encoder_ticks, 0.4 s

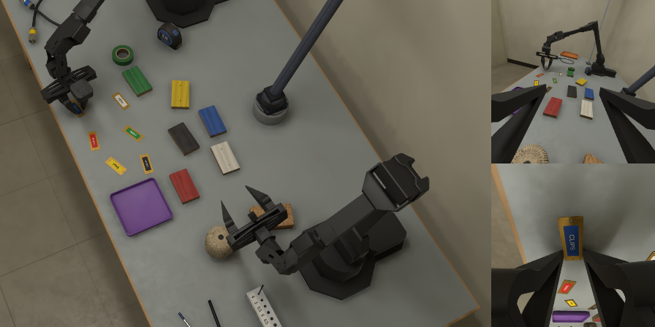R joints 23 34 83 22 61 -90, 493 -215 15, -7 33 -94, -98 -21 0, 24. L joints -3 -16 146 83 84 61, 277 282 209, 6 -98 -16, -98 -9 17, 66. Camera 692 787 1603, -30 -36 -88, -88 46 11
2307,2436,2992,2301,2740,1026,24,2009,1862,3707,2991,3001,2737,66

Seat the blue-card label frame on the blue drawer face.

2308,2440,2985,2301,2737,1035,21,2009,1862,3707,2991,3001,2737,66
